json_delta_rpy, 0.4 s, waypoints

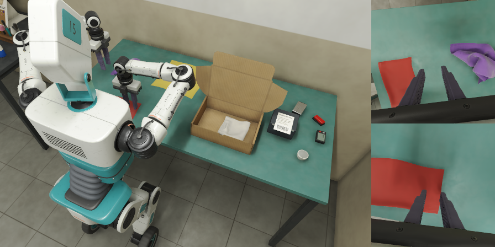R 364 40 45, 0 0 -100, 8 -100 0, 33. L 497 266 138, 0 0 -100, 100 7 0, 40. Base. Camera -360 -579 1018, 58 25 -77, 40 -91 1

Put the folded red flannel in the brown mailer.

{"right": {"position": {"x": -2.2, "y": -8.8, "z": -31.4}, "rotation": {"roll": 2.8, "pitch": 0.4, "yaw": 0.0}, "grip": 0.28}, "left": {"position": {"x": -0.1, "y": 0.0, "z": 0.3}}, "base": {"forward": -0.1, "left": 0.0, "turn_left": 0.0}}
